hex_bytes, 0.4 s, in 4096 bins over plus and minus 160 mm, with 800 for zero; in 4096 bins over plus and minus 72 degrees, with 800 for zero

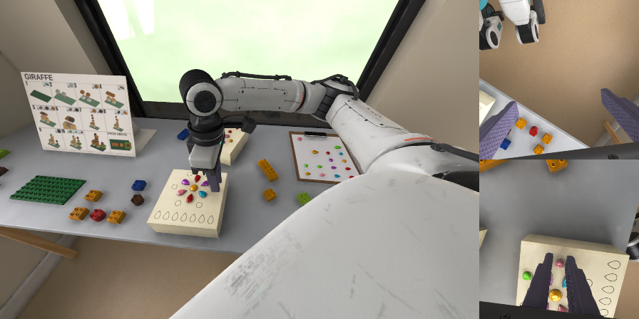R -66 374 267, 0 100 0, -10 0 -100, 20. L -396 169 -38, 0 100 0, -80 0 -61, 128. Base. Head -37 46. Camera 468, 0 72 70, 100 0 0

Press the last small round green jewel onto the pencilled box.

C145C06BC8027FB8BED24800800800800800800000800800800800800
